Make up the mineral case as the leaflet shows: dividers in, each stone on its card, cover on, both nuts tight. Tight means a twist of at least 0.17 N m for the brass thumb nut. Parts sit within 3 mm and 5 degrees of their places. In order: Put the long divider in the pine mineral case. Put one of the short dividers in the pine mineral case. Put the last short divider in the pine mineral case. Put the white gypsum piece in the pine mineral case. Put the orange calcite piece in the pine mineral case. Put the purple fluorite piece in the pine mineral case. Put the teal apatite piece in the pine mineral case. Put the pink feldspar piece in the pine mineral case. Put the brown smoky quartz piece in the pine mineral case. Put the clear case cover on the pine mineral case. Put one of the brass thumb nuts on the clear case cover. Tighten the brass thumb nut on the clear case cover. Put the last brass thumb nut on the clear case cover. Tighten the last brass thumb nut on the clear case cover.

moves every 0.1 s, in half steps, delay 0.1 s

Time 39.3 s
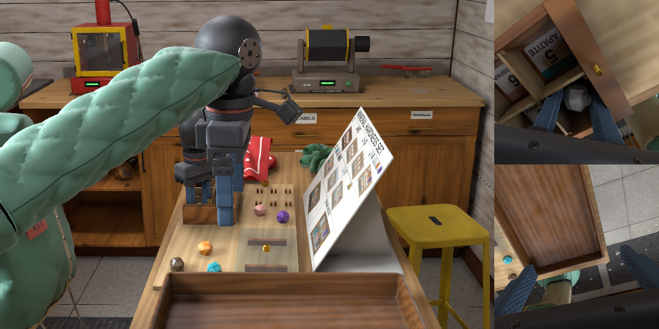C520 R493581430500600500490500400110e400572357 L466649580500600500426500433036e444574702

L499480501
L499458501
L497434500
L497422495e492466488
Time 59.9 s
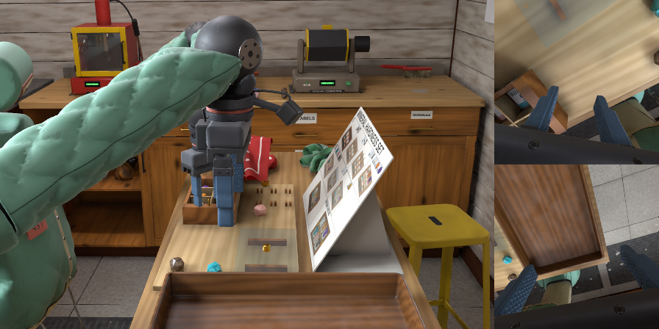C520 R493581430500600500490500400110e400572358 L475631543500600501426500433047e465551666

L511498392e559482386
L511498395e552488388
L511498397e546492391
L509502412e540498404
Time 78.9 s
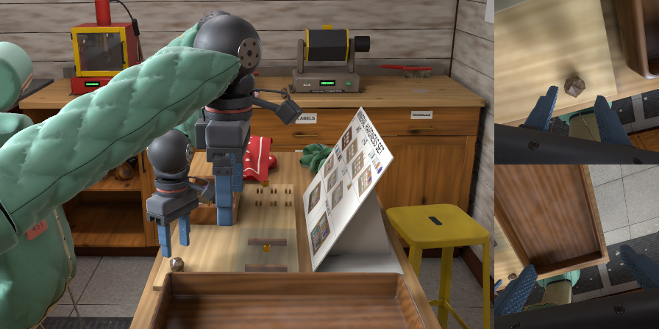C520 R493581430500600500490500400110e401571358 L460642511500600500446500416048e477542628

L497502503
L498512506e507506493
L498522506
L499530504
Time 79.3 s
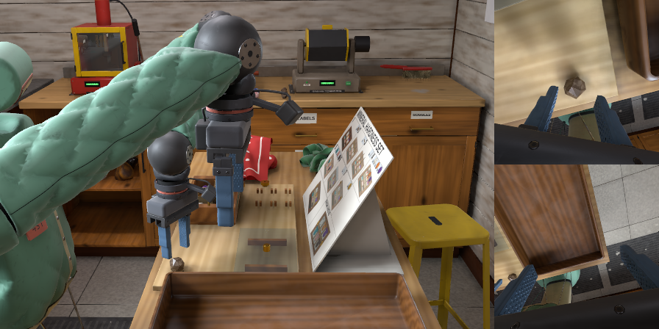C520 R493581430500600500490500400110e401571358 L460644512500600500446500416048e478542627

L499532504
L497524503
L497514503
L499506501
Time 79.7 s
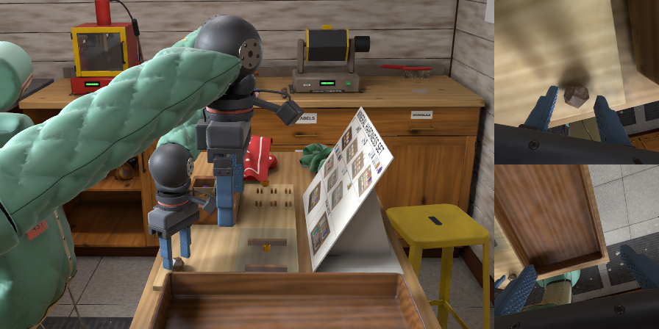C520 R493581430500600500490500400110e401571358 L460650512500600500446500416048e480545626

hold
hold
L499498501500500500460
L499498501500500500460
L497498503500500500460
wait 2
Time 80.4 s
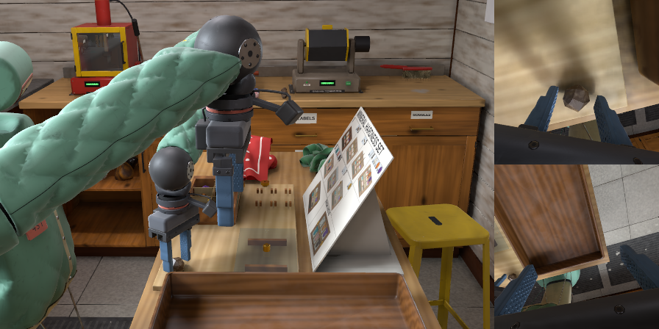C520 R493581430500600500490500400110e401571358 L460651512500600500446500416048e480545626

L499498501
L499498501499500499467
hold
L499498501500500500500
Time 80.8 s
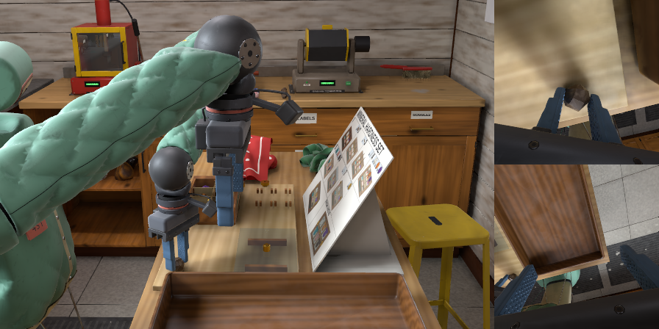C520 R493581430500600500490500400110e401571358 L460651512500600500446500416031e480545626

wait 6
L497498503
hold
hold
L497482503
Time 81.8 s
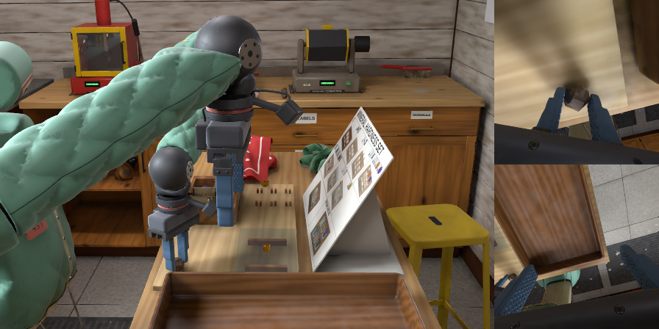C520 R493581430500600500490500400110e401571358 L460651512500600500446500416031e480545626

L497462503e491490508
L499436501e482480514
L499420504e479478521
L503424527500502500500e478488542
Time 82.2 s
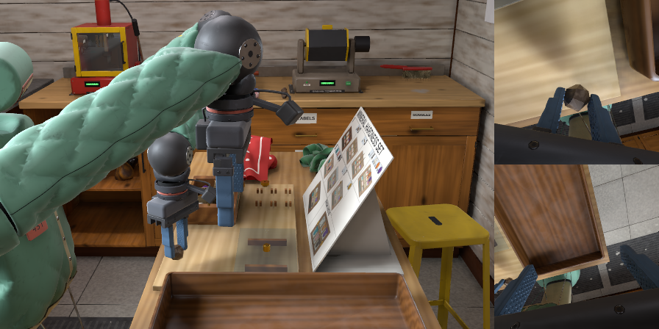C520 R493581430500600500490500400110e401571358 L460639512500600500446500416031e475540630

L509440553500504500500e478502566
L519464581500506500500e477518592
L521486599500508500500e476532602
L523496609500508500500e471540608
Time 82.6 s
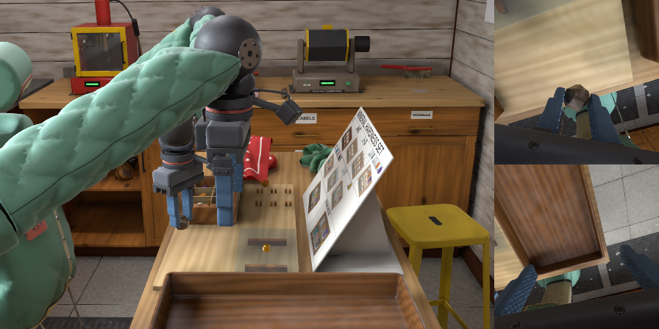C520 R493581430500600500490500400110e401571358 L463631528500600499443500418031e469542650

L524498612501508501500e465544611
L523498609503508500500e462550608
L523498609501510499500e457554606
L525498610501510499500e449556605
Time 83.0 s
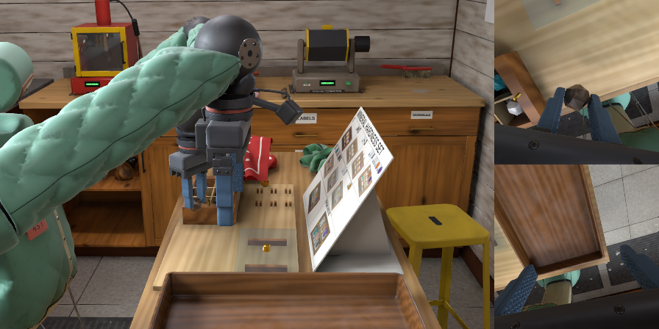C520 R493581430500600500490500400110e400572358 L469631552500600499437500422031e458552676

L523498609501510499500e446556597
L523498609501510499500e443560591
L525498610501510501500e437560589
L525498610501510501500e435564582
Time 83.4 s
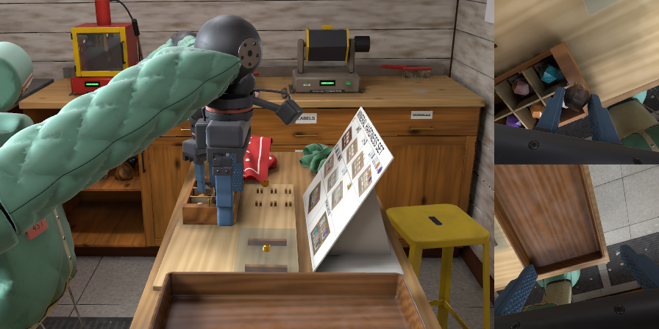C520 R493581430500600500490500400110e400572357 L474631575500600499431499427031e444565698

L526498609501508499500e434564575
L525498610501508499500e433564566
L523498603501506499500e438562557
L521504588501504499500e449550543
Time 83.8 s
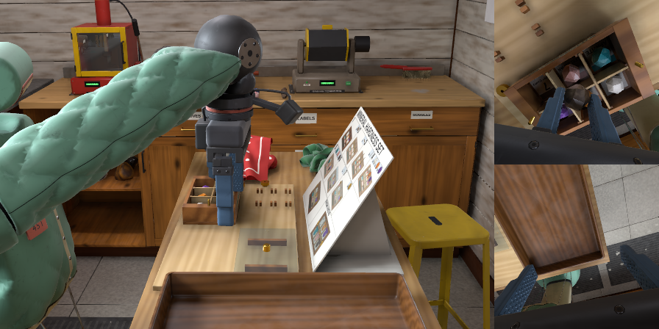C520 R493581430500600500490500400110e400572357 L480631599500600499427500431031e428579714

L517514571503504500500
L510524543
L504528520
L500518506
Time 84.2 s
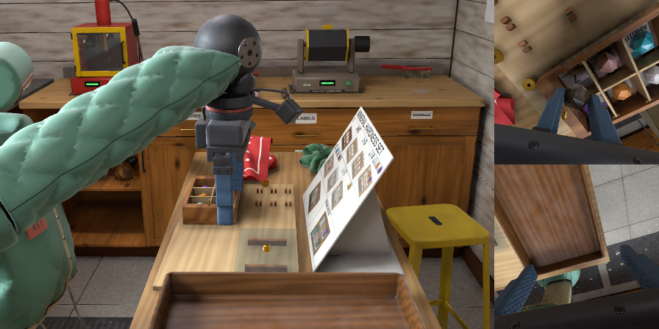C520 R493581430500600500490500400110e401572358 L483636609500600500426500433031e421587719

hold
hold
hold
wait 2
L500498497
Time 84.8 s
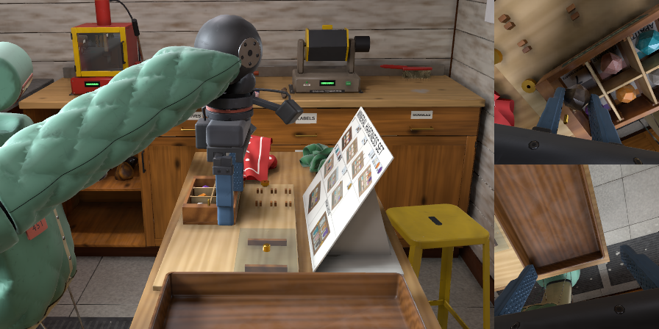C520 R493581430500600500490500400110e401572358 L483637609500600501426500433031e421587719

hold
L499496499
hold
hold
L497506500
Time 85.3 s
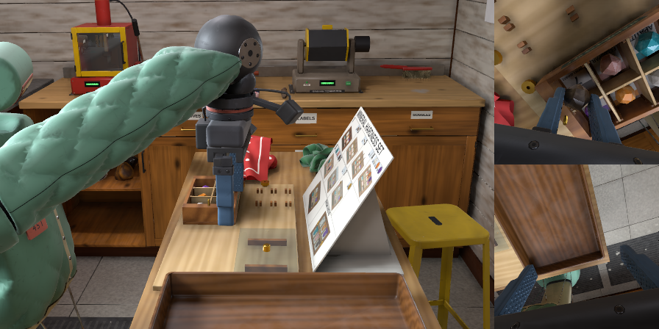C520 R493581430500600500490500400110e401572358 L483637609500600501426500433031e422587719

L497518500
L497524500
L499526501
L497526500
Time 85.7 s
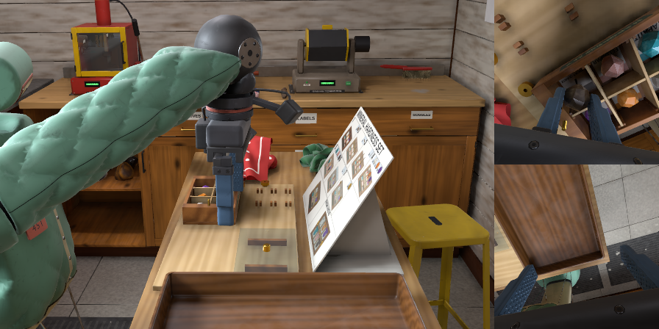C520 R493581430500600500490500400110e401572358 L483641609500600501426500433031e422589719

L499528499
L499526499
L497522500e507502498
L497512500e506500500
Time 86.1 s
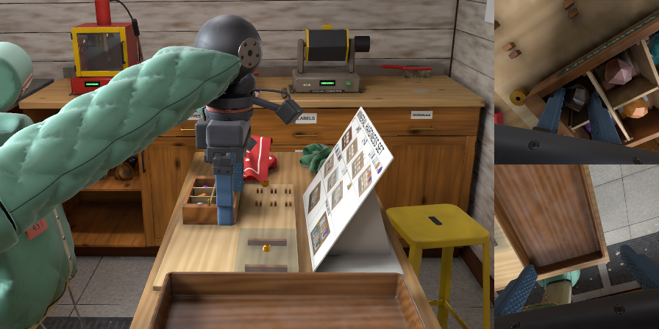C520 R493581430500600500490500400110e401572358 L483648609500600501426500433031e422591720

Le507500498
hold
hold
L497496500500500500510
L497498500500500500504
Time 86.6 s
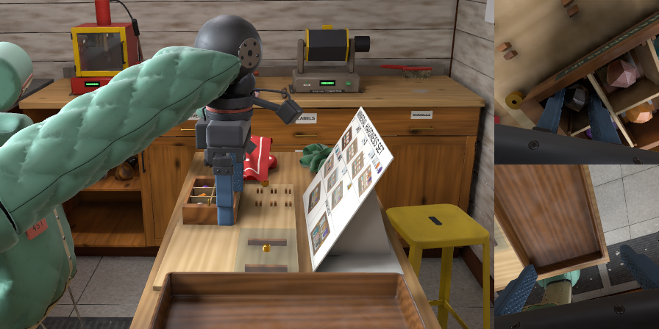C520 R493581430500600500490500400110e401572358 L483649609500600500426500433031e422591720

hold
hold
hold
hold
hold
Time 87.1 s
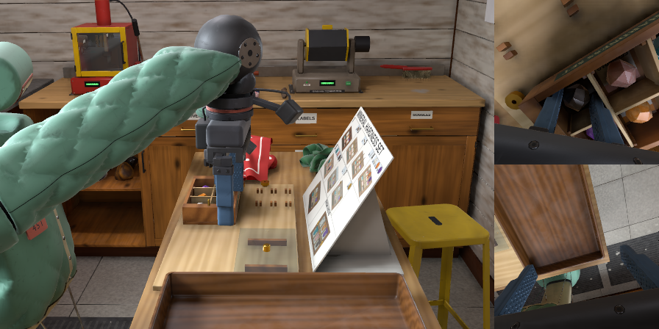C520 R493581430500600500490500400110e401572358 L483649609500600500426500433035e422591720

hold
L500480500
L500460500
L497434500e501472493
L498422493
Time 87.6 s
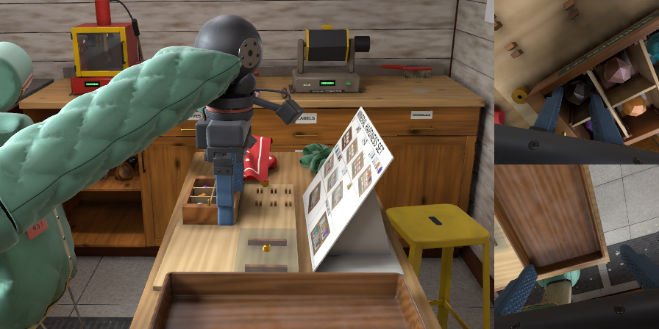C520 R493581430500600500490500400110e401572358 L483641609500600500426500433035e422589719

L509432463500492500500
L517454430500484500500
L523476408500480500500e584430433
L525490399500476500500e589430421
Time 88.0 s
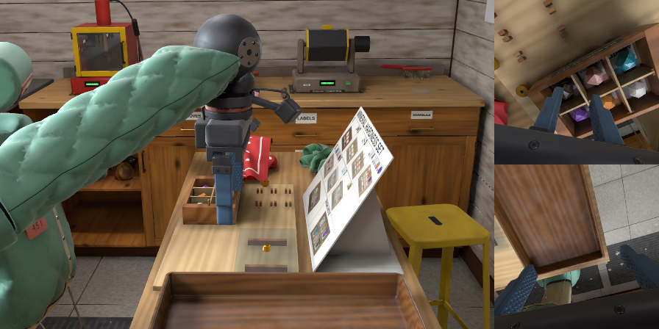C520 R493581430500600500490500400110e401572358 L486631596500600500433500426035e433576710

L524496401500472500500e586440419
L522498400499470499500e583446416
L524498401499470499500e579452415
L525498402499468499500e574454408
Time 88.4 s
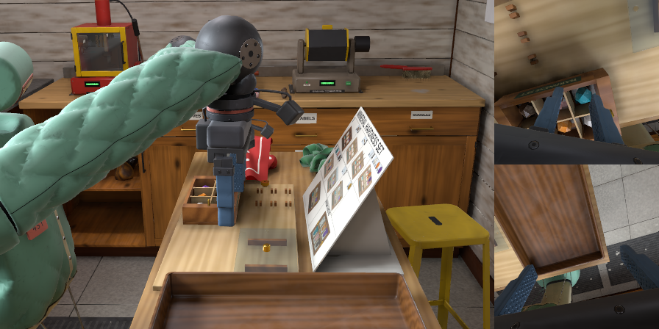C520 R493581430500600500490500400110e400571357 L492630574500600501451501413035e450563692

L525498402497468500500e570460407
L524498404497468500500e564464404
L524498404499468499500e562468400
L524498401499470499500e559472397
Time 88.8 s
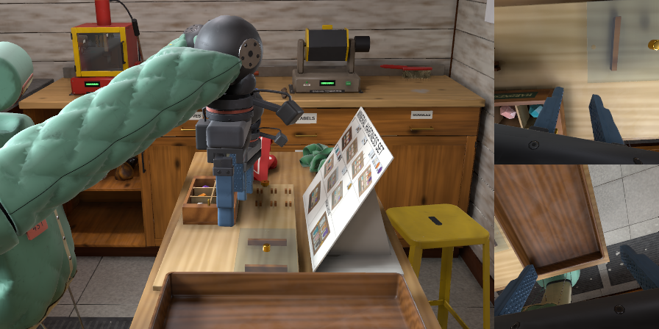C520 R493581430500600500490500400110e400572357 L498631552500600501474501404035e463554671

L523498402499474499500e555478399
L524500404499476499500e551484398
L523514411499480499500e550494402
L518528425499486499500e546506415
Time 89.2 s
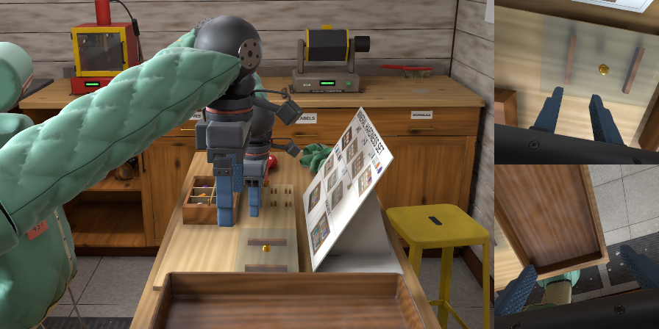C520 R493581430500600500490500400110e400571358 L503632530500600501492501400035e473549650

L510536455499492499500e535516446
L503534484e524520473
L500520500e515516489
hold
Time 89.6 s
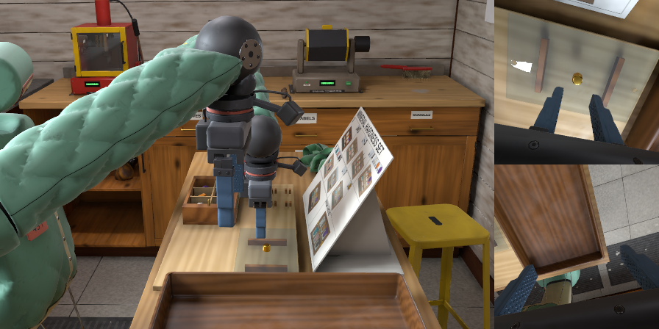C520 R493581430500600500490500400110e401571358 L505639524500600500495500400035e477550643

hold
hold
L506506502
L513518503
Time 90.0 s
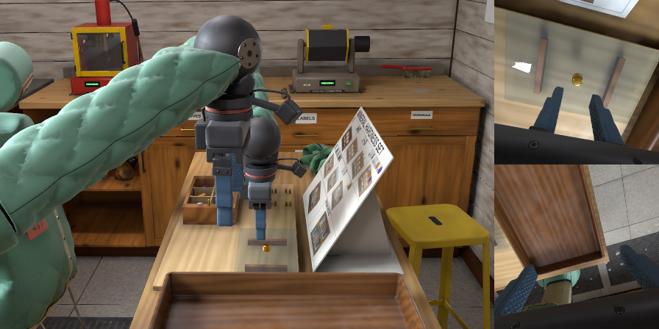C520 R493581430500600500490500400110e400571358 L505640524500600500495500400035e478551643

L513528503500502500500
L509532502
L504530501
L499522501e512514487
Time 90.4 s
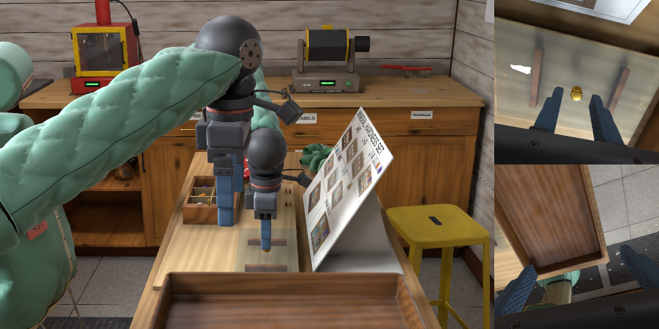C520 R493581430500600500490500400110e400571358 L508647524500600500494500400035e480555642

L497510500
L499502501
hold
L497498503500500500464
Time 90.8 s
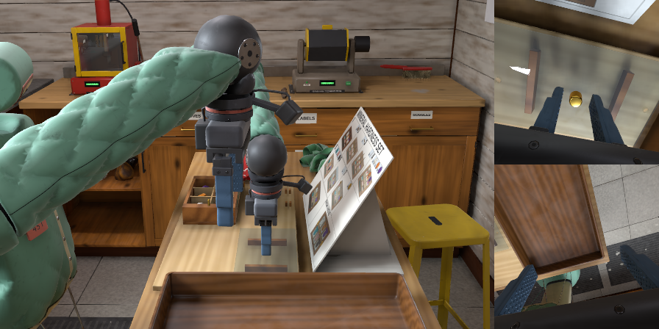C520 R493581430500600500490500400110e400571358 L508649524500600500494500400035e481555642

L497498503
hold
hold
hold
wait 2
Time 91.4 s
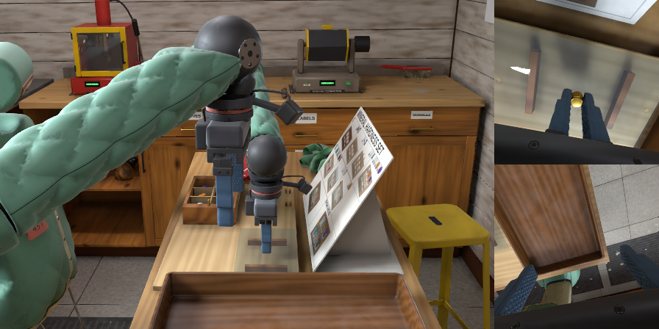C520 R493581430500600500490500400110e400571358 L508649524500600500494500400014e481555642

hold
L497498503
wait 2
L499482504
L499464504
L496440507
L491426513e482478511
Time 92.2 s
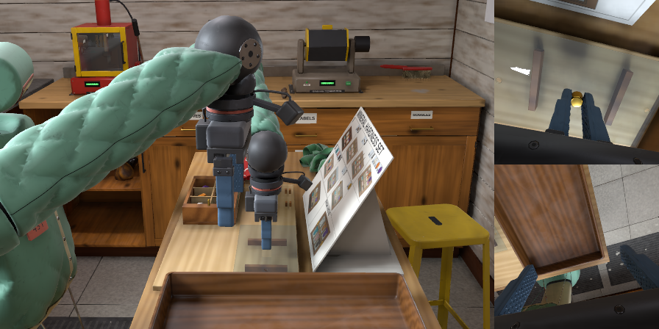C520 R493581430500600500490500400110e400571358 L508644525500600500494501400014e479553643

L482428532e473478530
L472444555e469488550
L463468577e464500570
L457486590e462510582
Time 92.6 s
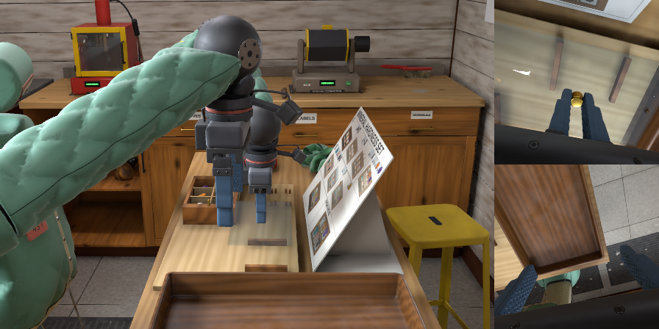C520 R493581430500600500490500400110e401571358 L503631533501600500494500400014e470549656

L455496596e458516586
L452498599e453520589
L452498596e448526588
L453496595500498500500e445530585
